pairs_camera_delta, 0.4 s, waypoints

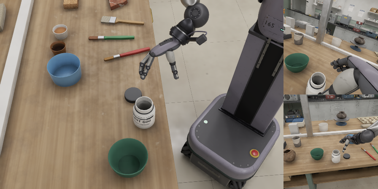R 53 -55 892, -4 94 35, -100 0 -10, 81, tips 13 -10 103, 18 89 104, 3 90 105, -11 90 102. Camera 865, -1 -60 -80

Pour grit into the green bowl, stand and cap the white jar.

position x=-32 y=+16 z=+50 rotation rx=-11.4 ry=+12.4 rz=+10.9
